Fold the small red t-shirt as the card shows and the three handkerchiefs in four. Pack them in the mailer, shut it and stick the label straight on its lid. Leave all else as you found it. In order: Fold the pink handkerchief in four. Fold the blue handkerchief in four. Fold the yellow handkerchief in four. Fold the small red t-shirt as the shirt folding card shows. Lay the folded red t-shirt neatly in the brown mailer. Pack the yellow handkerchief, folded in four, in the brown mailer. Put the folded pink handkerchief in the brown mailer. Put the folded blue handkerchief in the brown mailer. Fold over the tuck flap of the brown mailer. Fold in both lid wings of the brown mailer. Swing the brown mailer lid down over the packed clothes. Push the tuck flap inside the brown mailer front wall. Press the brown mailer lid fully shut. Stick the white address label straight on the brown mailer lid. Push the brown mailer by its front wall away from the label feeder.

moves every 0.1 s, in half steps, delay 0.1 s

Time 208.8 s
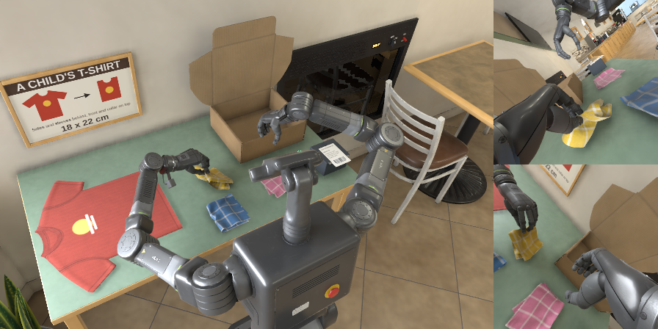C545 R529739521500600500428500570043t515518624i521576625m504576625r487576622l472578609e621713493 L471772507547584527428554457000t514462625i522448626m504448625r487453622l472451609e431756410

L484516488497500505500
L481518487497500505500e492492494
L480520486497500505500
L480518486497500508500
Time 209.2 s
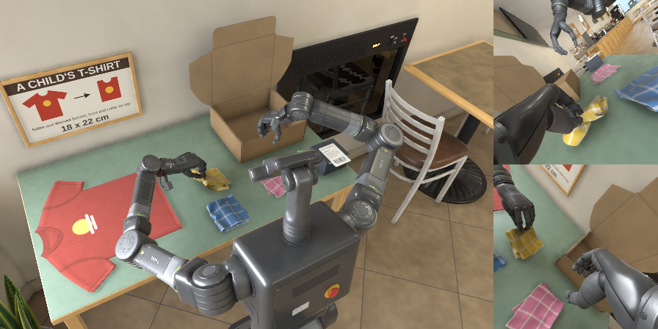C545 R529739521500600500428500570043t515518624i521576625m504576625r487576622l472578609e622713493 L467776505543586526426550456000t514462625i522448626m504448626r487453622l472451609e429755408

L480520486495502510500
L481516487495500510500
L484514488495500507500
L487512488497500505500
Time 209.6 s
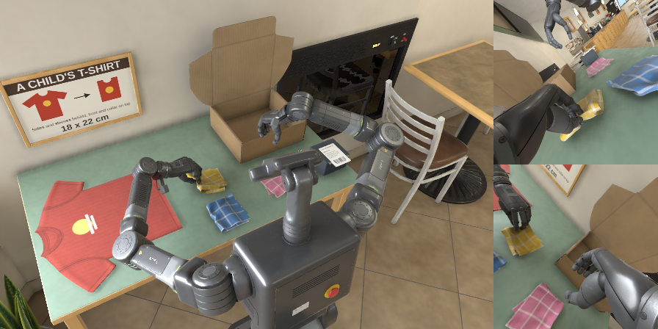C545 R529739521500600500428500570043t515518624i521576625m504576625r487576622l472578609e622713493 L462781502538590522423544454000t514462625i522448626m504448626r487453622l472451609e428754406

L488510492497500505500
L492506494498500504500
hold
hold
